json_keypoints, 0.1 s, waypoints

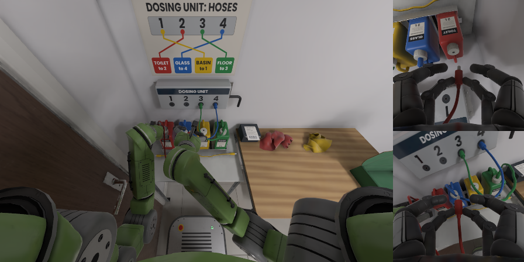R 445 30 388, 82 -2 -57, -20 -95 -26, 37, tips 18 -27 131, 18 27 131, -18 14 144, -18 -14 145. L 528 201 313, 69 8 -72, 9 98 19, 37, tips 18 27 131, 18 -26 131, -18 -13 144, -18 15 145. Base. Head 0 52. Camera 106 0 842, 62 0 -79, 0 -100 0
{"right": {"points": [346.8, 32.0, 457.2, 450.7, 57.2, 395.6, 439.3, 3.0, 380.9], "thumb": [18.4, -26.8, 130.9], "index": [18.4, 26.6, 130.6], "middle": [-18.4, 14.0, 144.4], "ring": [-18.4, -14.1, 144.5]}, "left": {"points": [444.9, 191.1, 399.3, 530.6, 228.3, 318.8, 525.7, 172.8, 307.9], "thumb": [18.4, 26.5, 130.9], "index": [18.4, -26.2, 130.8], "middle": [-18.4, -13.2, 144.0], "ring": [-18.4, 14.9, 144.9]}, "base": [0.0, 0.0, 0.000], "head": [-0.001, 0.906]}

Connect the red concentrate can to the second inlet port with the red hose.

{"right": {"points": [387.0, 35.0, 474.2, 489.7, 65.7, 413.1, 482.8, 10.0, 400.6], "thumb": [18.4, -27.5, 131.0], "index": [18.4, 26.0, 131.0], "middle": [-18.4, -3.7, 136.7], "ring": [-18.4, 3.8, 136.7]}, "left": {"points": [455.6, 185.2, 416.1, 543.5, 222.9, 338.2, 544.0, 166.8, 332.1], "thumb": [18.4, 25.6, 130.8], "index": [18.4, -25.7, 130.9], "middle": [-18.4, 4.5, 135.6], "ring": [-18.4, -2.5, 138.2]}, "base": [0.1, -0.1, 0.000], "head": [0.012, 0.903]}
